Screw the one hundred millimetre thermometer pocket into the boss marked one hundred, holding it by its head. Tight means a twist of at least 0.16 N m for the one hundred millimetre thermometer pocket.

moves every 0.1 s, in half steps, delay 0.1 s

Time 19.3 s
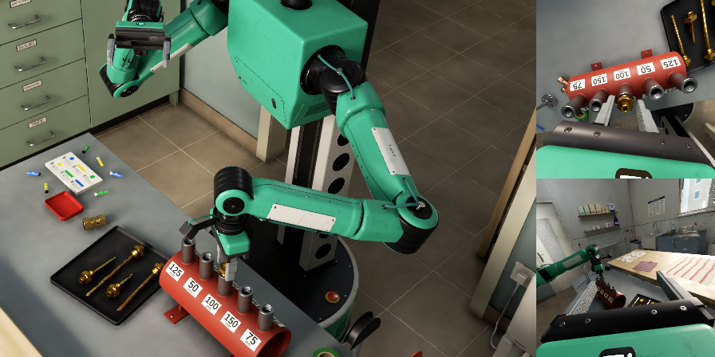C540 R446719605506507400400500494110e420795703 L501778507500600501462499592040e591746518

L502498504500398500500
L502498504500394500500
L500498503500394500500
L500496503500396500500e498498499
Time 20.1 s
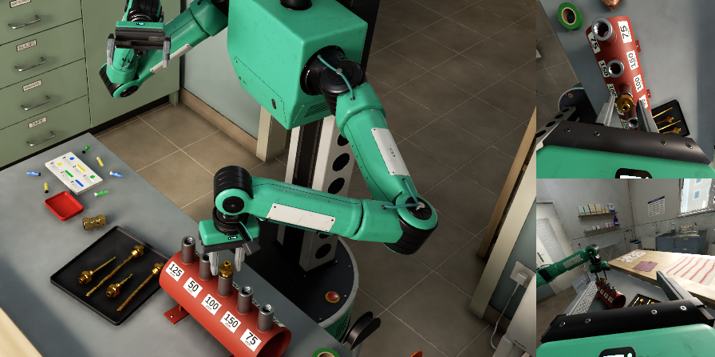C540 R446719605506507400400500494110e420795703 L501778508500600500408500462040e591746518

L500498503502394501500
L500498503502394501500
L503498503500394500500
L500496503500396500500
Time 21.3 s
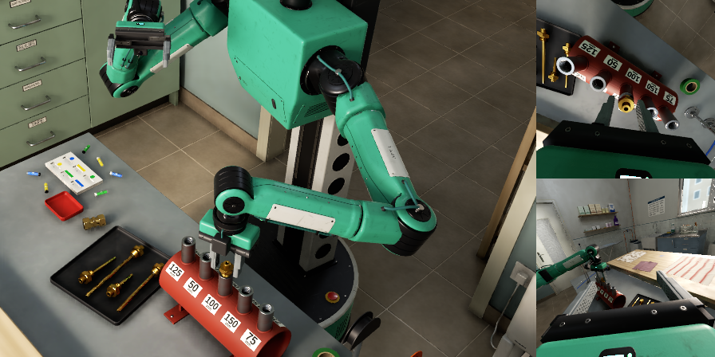C540 R446719605506507400400500494110e420795703 L501778508500600500594500467040e591747518

L502498501500394500500
L500498503500394500500
L500496503500394500500
L500498503500402500500
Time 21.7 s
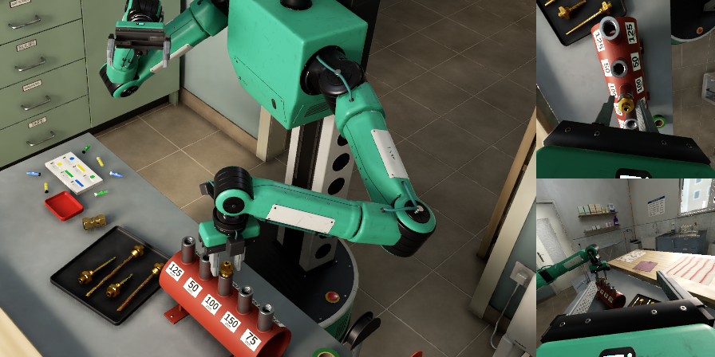C540 R446719605506507400400500494110e420795703 L501778508500600500589500546040e590748518

L500498503500440500500
L502498504500480500500
hold
hold
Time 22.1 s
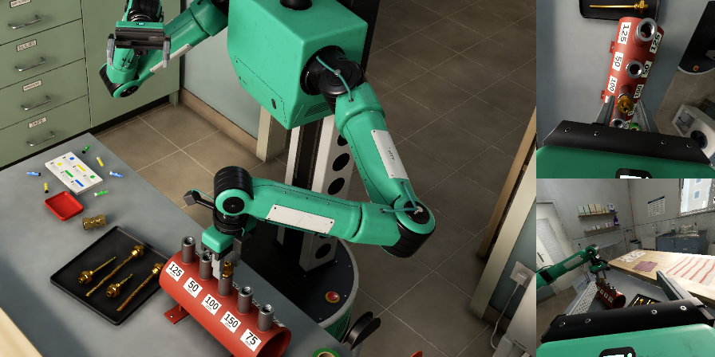C540 R446719605506507400400500494110e420795703 L501778508500600500566500575040e590749518

L500496503500502500482
hold
hold
L500498503
L500498503500506500494
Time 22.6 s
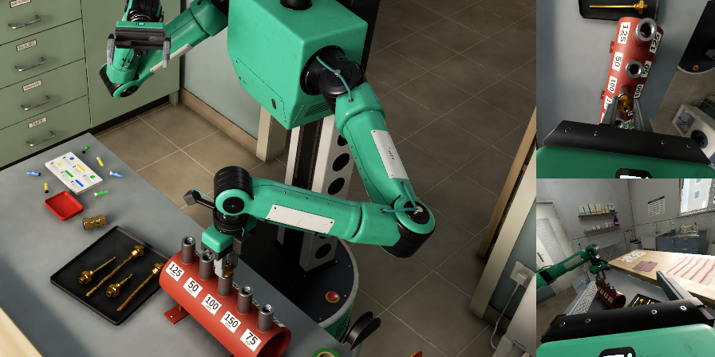C540 R446719605506507400400500494110e420795703 L501778508500600500567500575027e590749518

L500498503498544499500
L500498503498584499500
L500498503500602500500
L500498503500606500500
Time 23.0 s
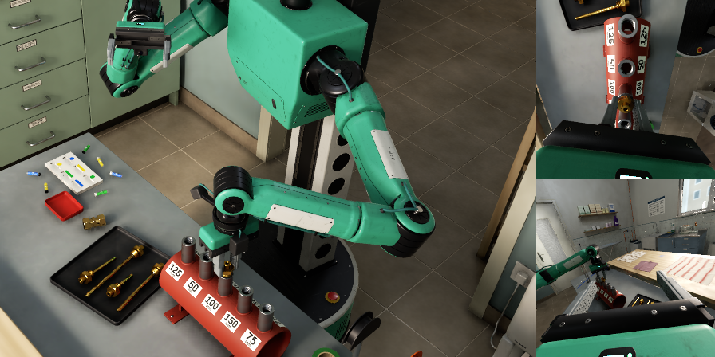C540 R446719605506507400400500494110e420795703 L501778508500600500587500549027e590749518

L500498503499606502500
L500498503499604502500
L499498502498606499500
L499498502498606499500
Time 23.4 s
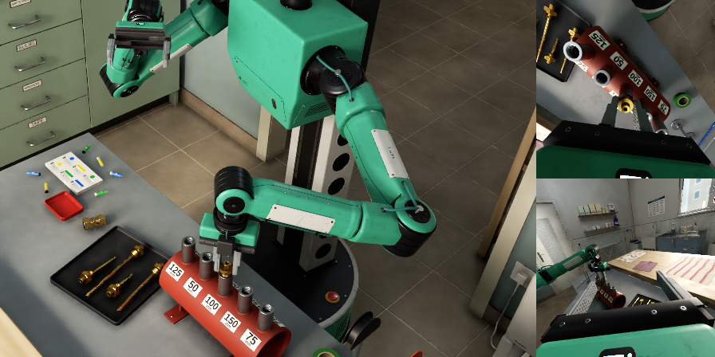C540 R446719605506507400400500494110e420795703 L501778508500600500596500472027e590748518

L499498502499606502500
L497498503499606502500
L497498503500606500500e498494499
L497498503500604500500
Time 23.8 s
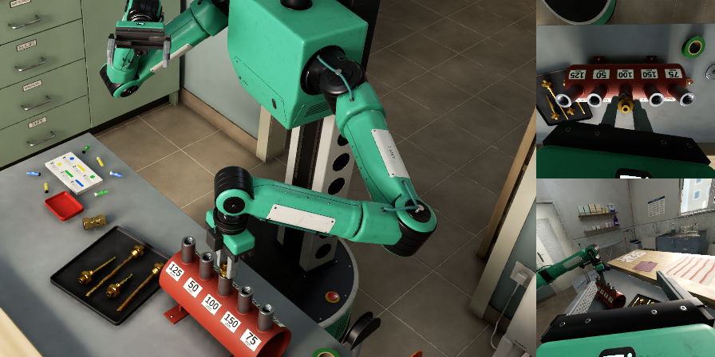C540 R446719605506507400400500494110e420795703 L501778508500600500545500411027e590748518

L497498503499604502500
L497498503499606502500
L497498503500606500500
L499498504500606500500
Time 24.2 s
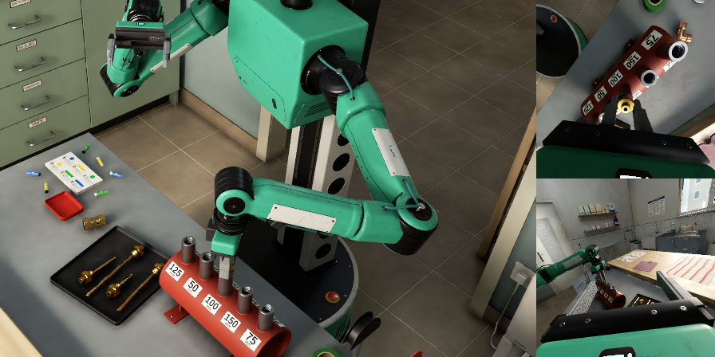C540 R446719605506507400400500494110e420795703 L501778507500600500468500405027e591747518

L498498506499606502500
L498498506500606500500
L498498506500606500500
L498498506500606500500
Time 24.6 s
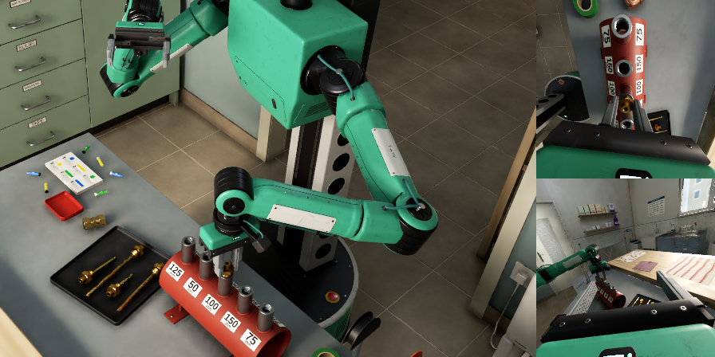C540 R446719605506507400400500494110e420795703 L501778507500600500409500458027e591746518

L498498506500608500500
L498498506500606500500
L500498506500606500500
L500498506500606500500
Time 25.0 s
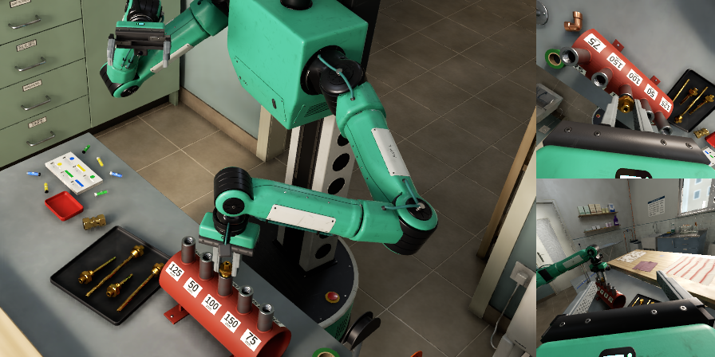C540 R446719605506507400400500494110e420795703 L501778507500600500407500537027e591746518

L500498506500604500500
L500498506500598500500
L500498506500562500500
hold
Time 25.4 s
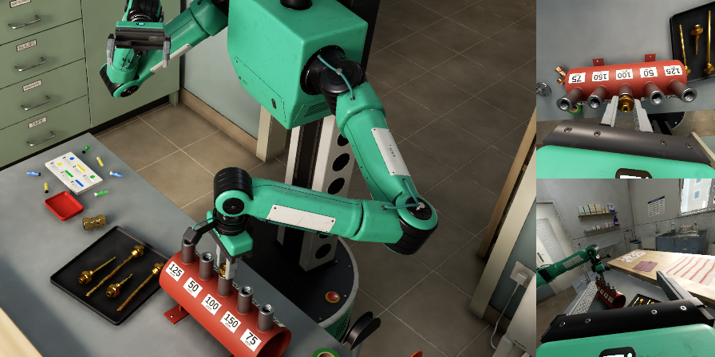C540 R446719605506507400400500494110e420795703 L501778507500600501460500592027e591746518

hold
L500498506500500500500
hold
L500498506500500500513
hold
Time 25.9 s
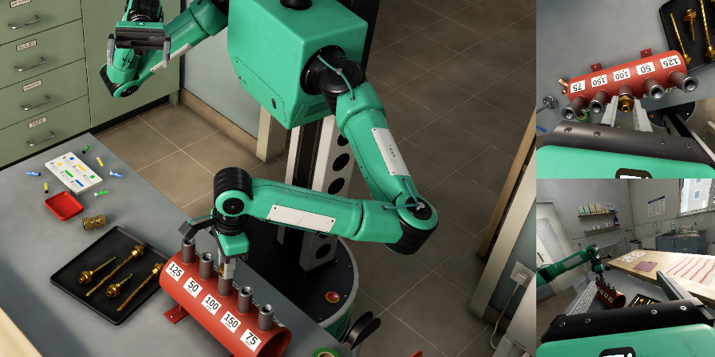C540 R446719605506507400400500494110e420795703 L501778507500600501469500595027e591746518

hold
hold
L502498501500492500500
L502498501500454500500
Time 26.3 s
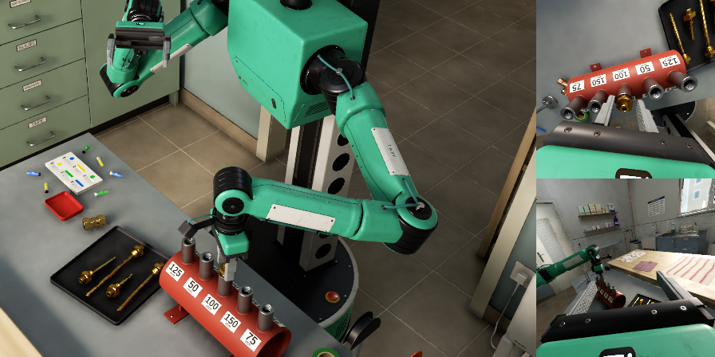C540 R446719605506507400400500494110e420795703 L501778508500600501468499595040e591746518

L500496503499414502500e498494499
L500496503499398502500
L500496503500394500500
L500498503500396500500
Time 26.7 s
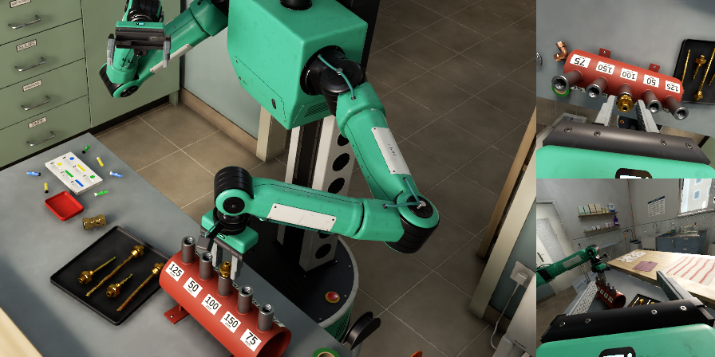C540 R446719605506507400400500494110e420795703 L501778508500600500418500558040e591745518

L500498503500394500500
L502498504502394501500
L500498503502394501500
L502496501500396500500
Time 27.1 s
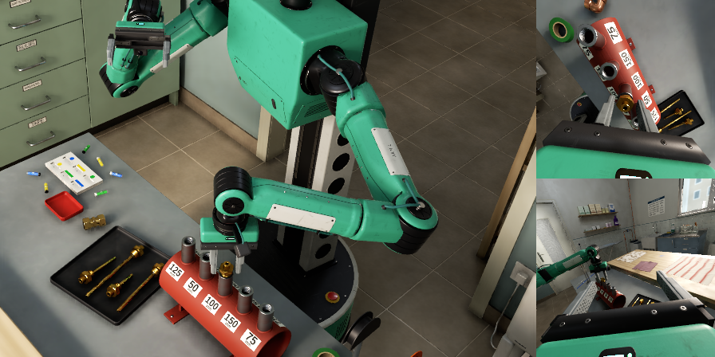C540 R446719605506507400400500494110e420795703 L501778508500600500402500481040e591746518

L500498503500394500500
L500498503500394500500
L500498503500394500500
L500496503499394502500
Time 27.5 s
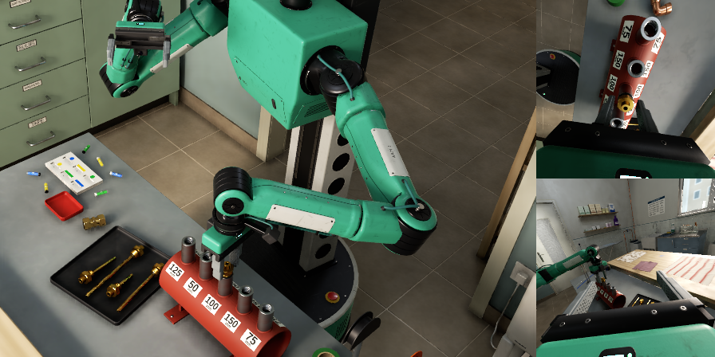C540 R446719605506507400400500494110e420795703 L501778508500600501445501416040e591747518

L502496504499394502500
L503498503500394500500
L502498501500396500500
L500498503500396500500
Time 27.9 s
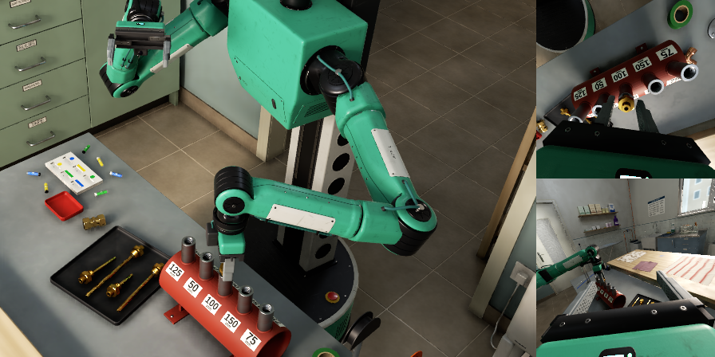C540 R446719605506507400400500494110e420795703 L501778508500600500523500403040e591747518

L500498503500394500500e496500499
L500498503500394500500
L500496503500394500500
L500498503500396500500
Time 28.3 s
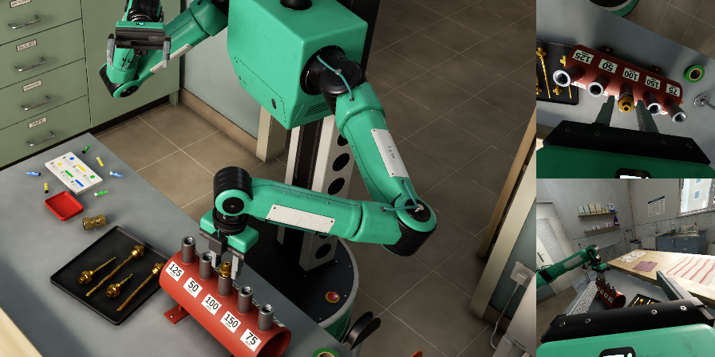C540 R446719605506507400400500494110e420795703 L501778508500600500586500449040e590747518

L502498501499394502500
L502498504499394502500
L502496504500396500500
L500496503500394500500
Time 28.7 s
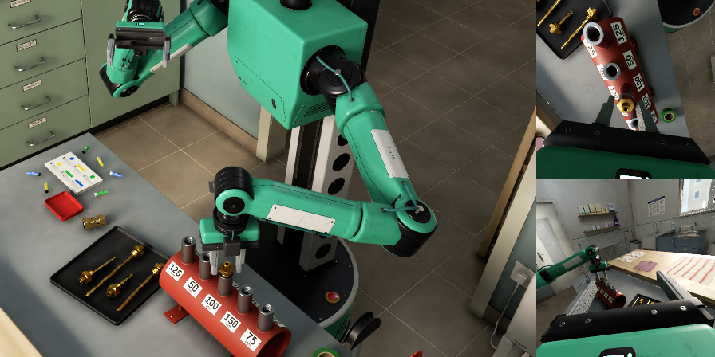C540 R446719605506507400400500494110e420795703 L501778508500600500596500527040e591748518

L500498503500402500500
L500498503502440501500
L500498503500478500500
L500498503500496500500
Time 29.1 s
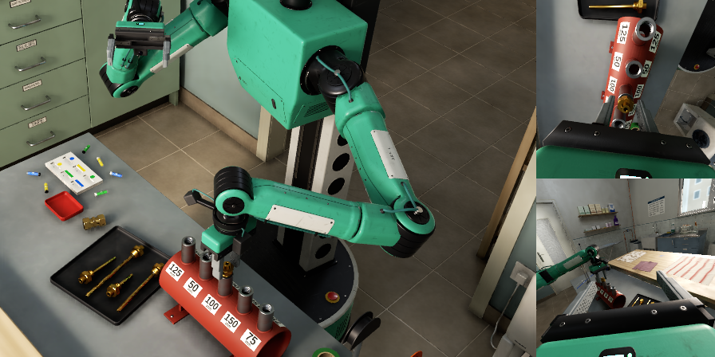C540 R446719605506507400400500494110e420795703 L501778508500600500566500575040e590749518

hold
L500496503500502500482
hold
hold
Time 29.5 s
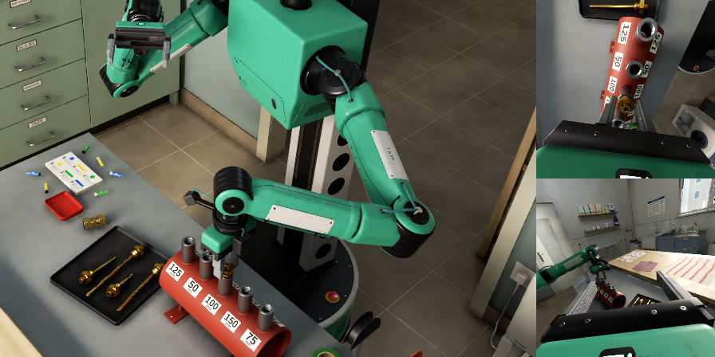C540 R446719605506507400400500494110e420795703 L501778508500600500566500575027e590749518

hold
L500498503500506500500
L500498503500544500494
L500498503500584500500
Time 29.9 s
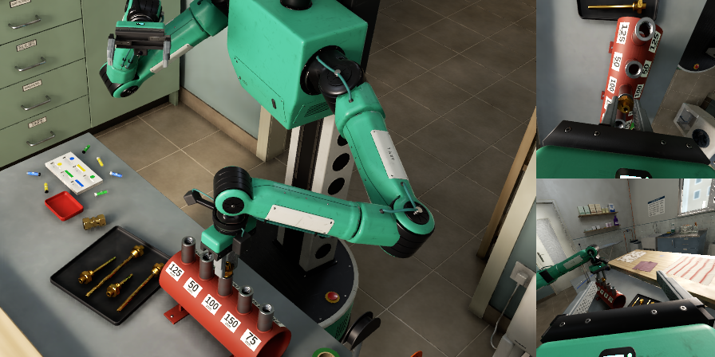C540 R446719605506507400400500494110e420795703 L501778508500600500571500570027e590749518

L500498503500602500500
L500498503498606499500
L500498503498606499500e498494499
L499498502500606500500
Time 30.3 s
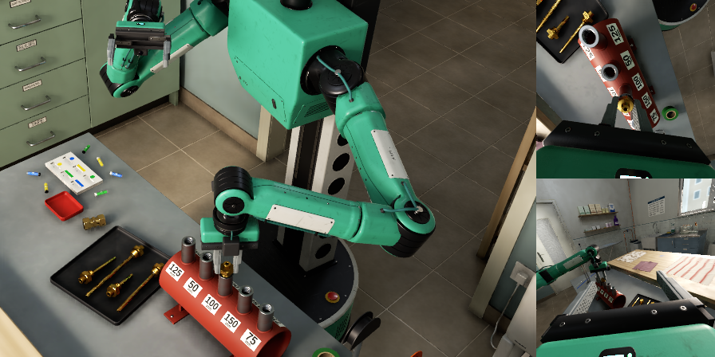C540 R446719605506507400400500494110e420795703 L501778508500600500600500501027e590749518

L499498502500606500500
L499498502499606502500
L499498502499604502500
L499498502500604500500
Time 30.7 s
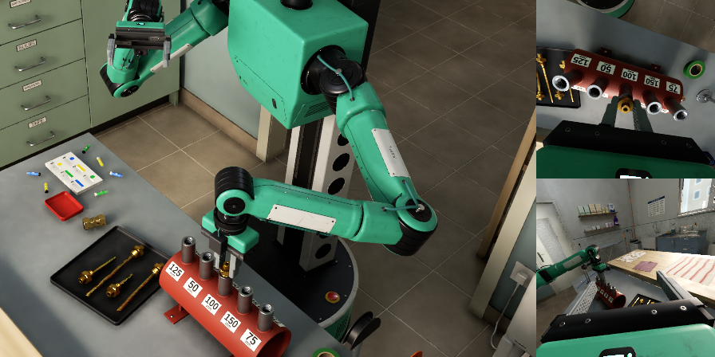C540 R446719605506507400400500494110e420795703 L501778508500600500570500429027e591747518

L497498503499606502500
L497498503499606502500
L497498503500606500500
L497498503499606502500
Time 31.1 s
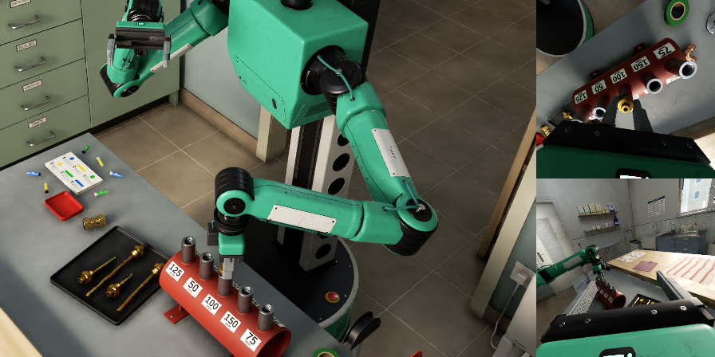C540 R446719605506507400400500494110e420795703 L501778507500600500497500400027e591747518

L496498505499606502500
L496498505500606500500
L498498506499606502500
L498498506499606502500
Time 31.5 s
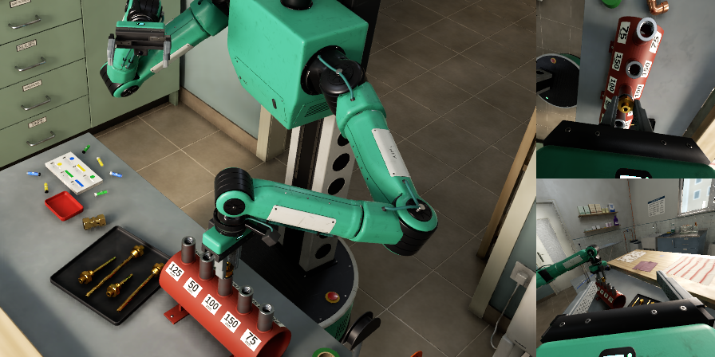C540 R446719605506507400400500494110e420795703 L501778507500600501426500433027e591747518

L498498506500606500500
L498498506500606500500
L498498506500606500500
L499498507500608500500e498494499
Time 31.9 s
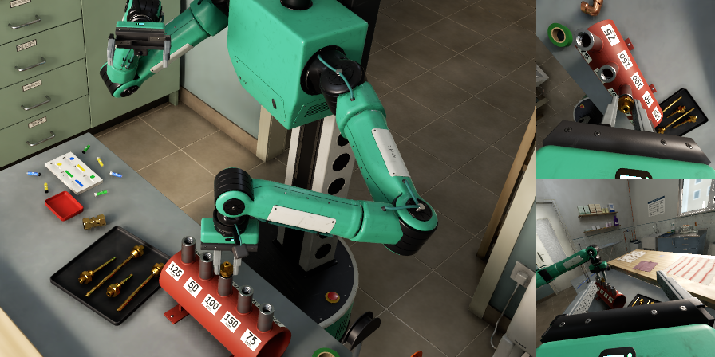C540 R446719605506507400400500494110e420795703 L501778507500600501400500507027e591747518

L499498507498604499500
L500498506498606499500
L500498506500606500500
L500498506500598500500
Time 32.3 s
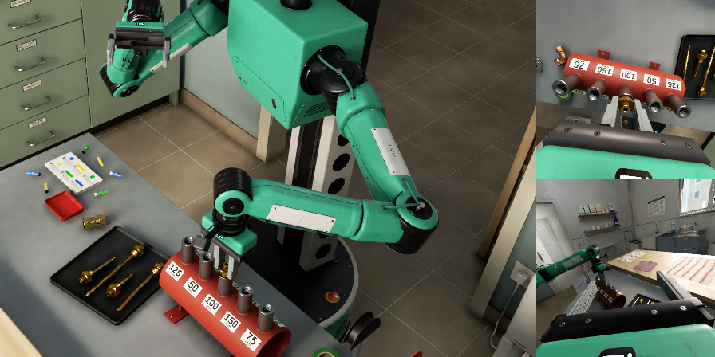C540 R446719605506507400400500494110e420795703 L501778507500600500436500577027e591746518

L500498506500562500500
hold
hold
hold
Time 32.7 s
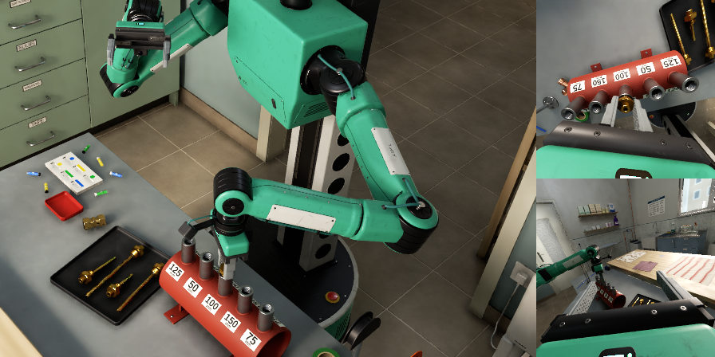C540 R446719605506507400400500494110e420795703 L501778507500600500469500595027e591746518

L500498506500500500513
hold
L502498504
hold
L502498501500474500500
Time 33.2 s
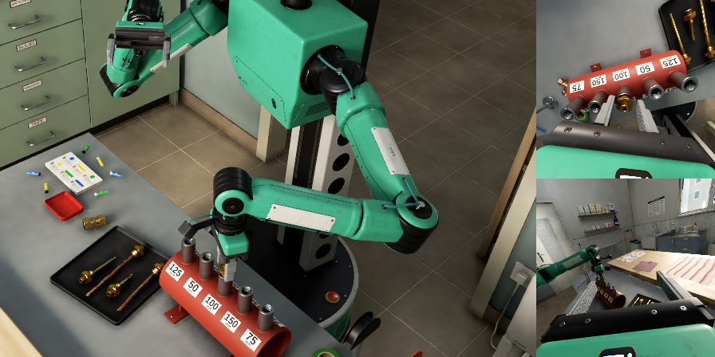C540 R446719605506507400400500494110e420795703 L501778508500600500469500595040e591746518

L500498503500432500500
L500498503500404500500
L500496503500396500500
L500496503500396500500
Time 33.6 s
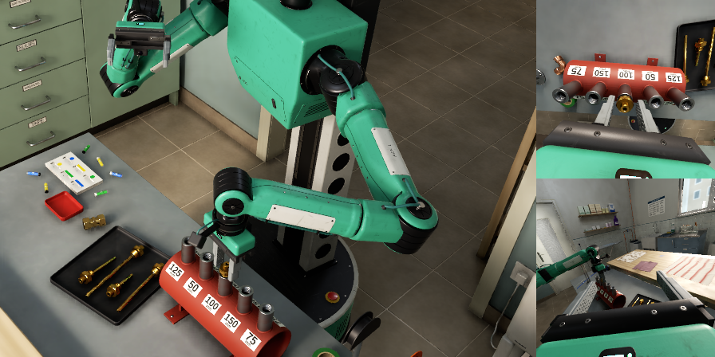C540 R446719605506507400400500494110e420795703 L501779508500600500431500573040e591746518

L500498503500394500500
L500498503499394502500
L502498504499396502500
L503496503500394500500
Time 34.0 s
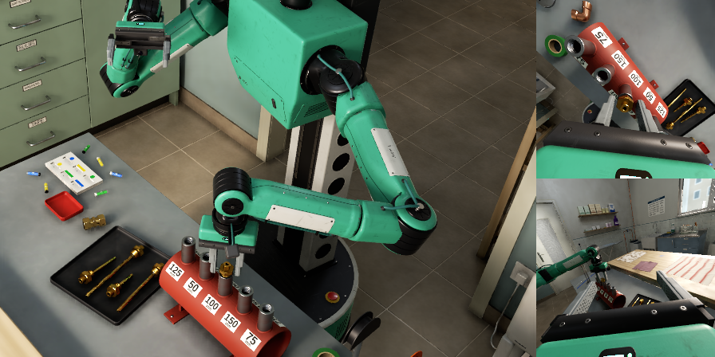C540 R446719605506507400400500494110e420795703 L501779508500600500400500501040e591747518

L502496501502394501500e498496499
L500498503500394503500
L500498503500394500500
L500498503500394500500
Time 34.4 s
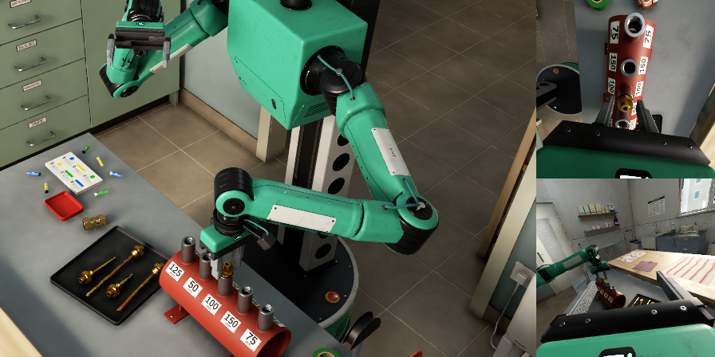C540 R446719605506507400400500494110e420795703 L501778508500600500430500429040e591746518

L500498503500396500500
L500498503500396500500
L500496503500394500500
L500496503499394502500
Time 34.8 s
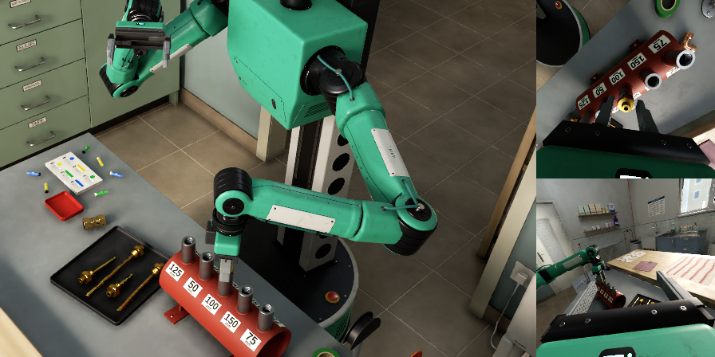C540 R446719605506507400400500494110e420795703 L501779508500600500503500400040e591747518

L500498503499394502500
L503498503500396500500
L503498503500394500500
L500498503500394500500
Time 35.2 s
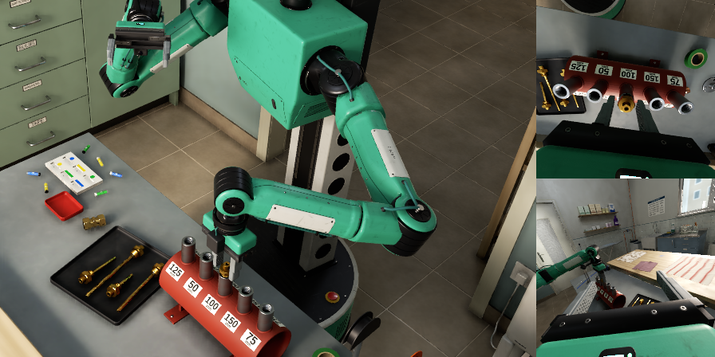C540 R446719605506507400400500494110e420795703 L501778508500600500574500433040e591748518

L500496503500396500500
L500496503500394500500
L500498503500394500500e496498499
L500498503500396500500
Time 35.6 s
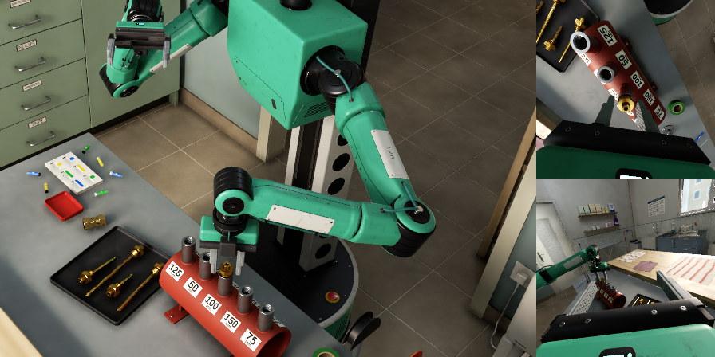C540 R446719605506507400400500494110e420795703 L501778508500600500600500507040e590749518

L500498503500396500500
L500498503500418500500
L500498503499460502500
hold
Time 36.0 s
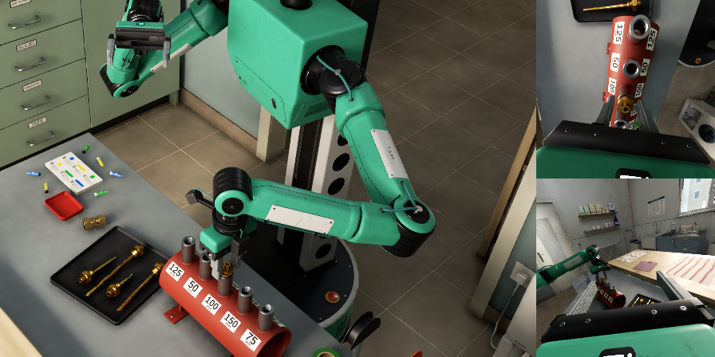C540 R446719605506507400400500494110e420795703 L501778507501600500569500572040e590748518

hold
hold
L502498504500500500482
hold
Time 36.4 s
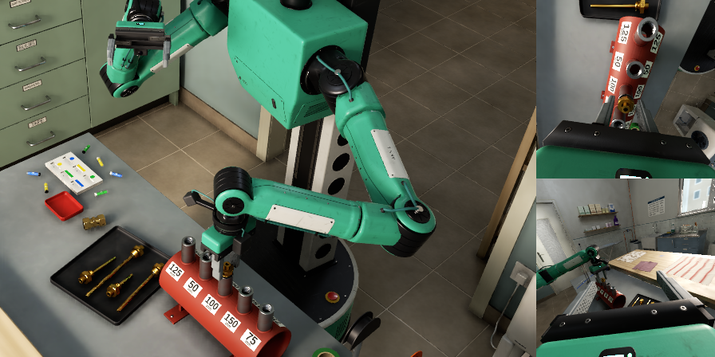C540 R446719605506507400400500494110e420795703 L501779508500600500566500575040e590748518

hold
hold
L500496503500526500494
L500496503500568500500
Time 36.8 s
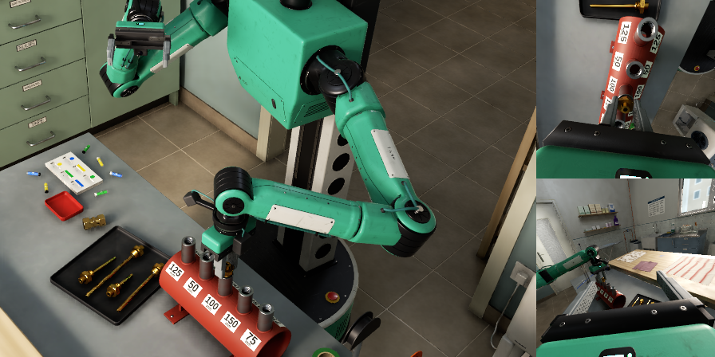C540 R446719605506507400400500494110e420795703 L501779508500600500568500573027e591748518

L500496503500596500500
L502496501498604499500
L502496501498604499500
L499496502498606499500
